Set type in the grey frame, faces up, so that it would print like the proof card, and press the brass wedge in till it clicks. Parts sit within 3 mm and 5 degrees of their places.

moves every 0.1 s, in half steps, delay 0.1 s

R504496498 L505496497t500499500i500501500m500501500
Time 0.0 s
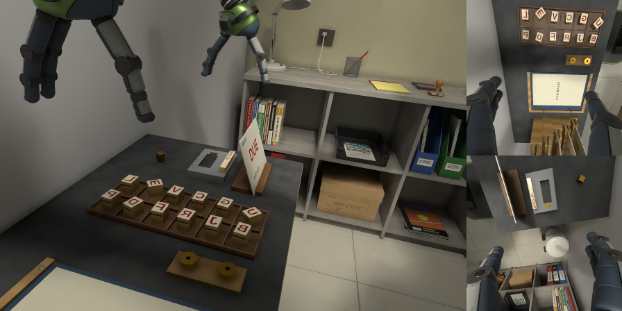C526 R502539439500600500406500533126t500425646i512574647m488574647e563453418 L458529338500600500594500467126t500575645i512426647m488426647e519443317

L504504498504506503500t500491500i500509500m500509500
L500516496508516507500t500488500i500512500m500512500
L496536493516536514500t500489500i500511500m500511500
L494558487525558523500t500489500i500511500m500511500
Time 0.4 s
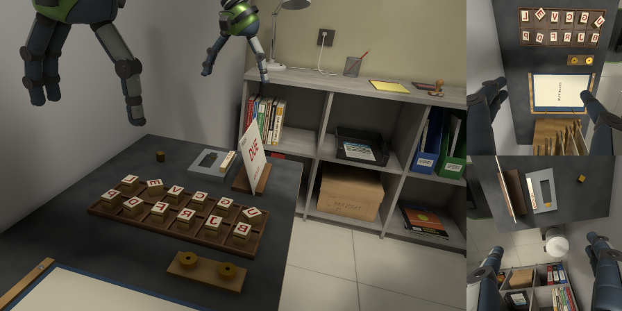C526 R502539439500600500406500533126t500425646i512574647m488574647e563453418 L458531338498600502593502462112t500565646i512436647m488436647e519443316

L497570481528580529500t500489500i500511500m500511500
L506574472526594529500t500489500i500511500m500511500
L517566462519604529500t500489500i500511500m500511500
L530558453511608526500t500489500i500511500m500511500
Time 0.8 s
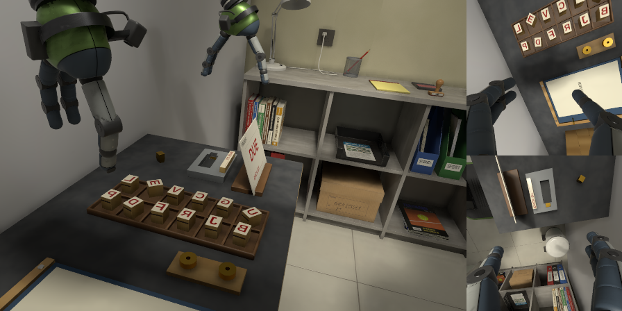C526 R502539439500600500406500533126t500425646i512574647m488574647e563453418 L456542336489597520568522430086t500552646i512449647m488449647e528456312

L545548442501610524500t500489500i500511500m500511500
L556540434492610520500t500489500i500511500m500511500
L564530423483610515500t500489500i500512500m500512500
L570520413475610513500t500488500i500512500m500512500
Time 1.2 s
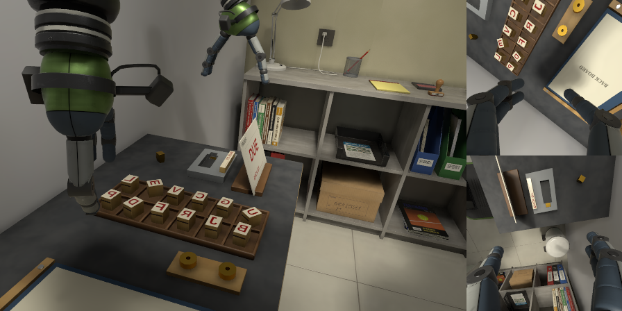C526 R502539439500600500406500533126t500425646i512574647m488574647e563453418 L463550327492596527513528405059t500539646i512462647m488462647e544469305

L572508403467606510500t500495499i500504499m500504499
L573498396461600506500t500483495i500513497m500513497
L565490407460584505500t500496499i500503499m500503499
L550488426465564502500t500486496i500511498m500511498
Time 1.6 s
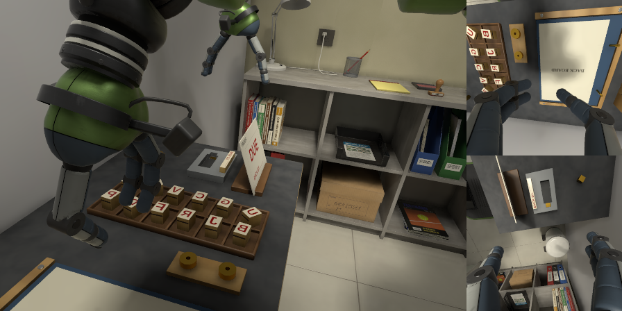C526 R502539439500600500406500533126t500425646i512574647m488574647e563453418 L474551312499599513457511410032t500524644i512474645m488474645e562478298

L532490453476540501500t500503502i500498501m500498501
L516494474487522500500t500494499i500505499m500505499
Lt500507503i500496502m500496502
L503498496
